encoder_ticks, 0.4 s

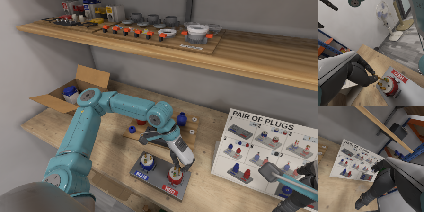R joints 116 21 -51 99 70 -113 66, 491 -75 342, 9 11 -99, 99 6 10, 96, tips 15 -12 123, 21 106 124, 4 106 125. L joints 118 62 -93 123 111 -60 -13, 421 161 137, 3 0 -100, -29 96 -1, 0, tips 16 -37 124, 17 -55 125, 7 -45 63. Torso joints 245. Base. Camera 202 -31 668, 42 64 -65, 84 -55 0
3369,2288,1464,3179,2848,762,2801,96,15,-12,123,21,106,124,4,106,125,3396,2756,994,3447,3311,1369,1895,0,16,-37,124,17,-55,125,7,-45,63,245,0,0,2048

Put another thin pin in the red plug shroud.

3369,2288,1464,3179,2848,762,2801,96,15,-12,123,21,106,124,4,106,125,3388,2759,991,3452,3302,1377,1894,0,17,-45,121,18,-45,121,7,-45,63,245,0,0,2048
